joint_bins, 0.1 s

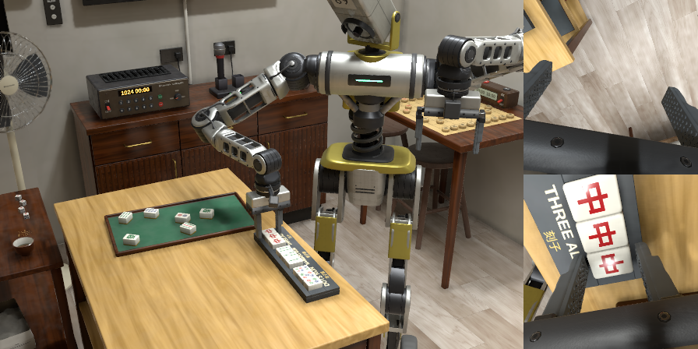R joints 39 55 -60 114 -120 88 16, 363 -239 36, 0 0 -100, 59 -81 0, 48. L joints 122 32 -107 74 -65 98 -140, 506 197 377, 0 0 -100, 0 100 0, 110. Torso joints 449. Base. Camera 1840 98 903, -88 -21 -42, -22 97 -2

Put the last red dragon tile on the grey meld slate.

131 129 130 131 132 132 129 111 128 128 128 128 128 128 128 255 128 128 128 128
